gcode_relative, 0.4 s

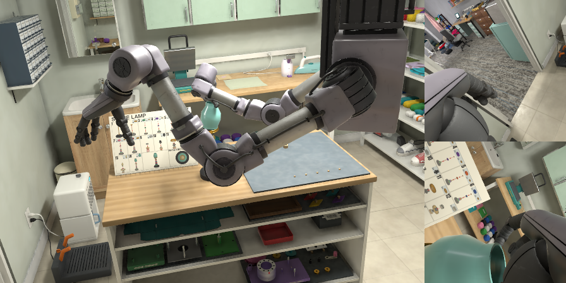R 617 -375 352, -26 -34 -91, 69 -72 7, 32, tips 15 14 112, 24 78 113, 5 45 62, -12 43 55, -28 40 51. L 592 425 535, 0 0 -100, -100 0 0, 96, tips 15 12 123, 26 -105 124, 5 -106 125, -16 -106 122, -40 -102 103. Base. Camera 27 1156 901, 34 -85 -41, -94 -34 -8

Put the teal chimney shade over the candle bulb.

T1 G91 G1 X8.5 Y10.0 Z-3.1 A-5.7 B4.8 C-0.3 S16.8
